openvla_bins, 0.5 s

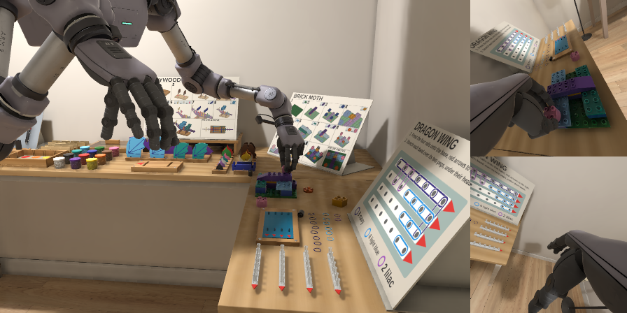R -143 -31 559, 1 97 24, 88 11 -46, 96, tips 15 -12 123, 26 105 124, 5 106 125, -16 106 122, -40 102 103. L 171 34 1298, 0 97 25, -29 -24 93, 23, tips 15 -27 124, 22 -65 125, 5 -66 125, -12 -43 56, -28 -40 51. Base. Camera 414, -1 -97 -25

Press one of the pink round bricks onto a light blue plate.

128 128 128 128 128 128 255 128 128 128 128 128 128 128 128 128 128 128 128 128 128 128 129 130 131 124 128 134 22 128 128 128 128 128 128 128 128 128 128 128 128 128 128 128 128 128 128
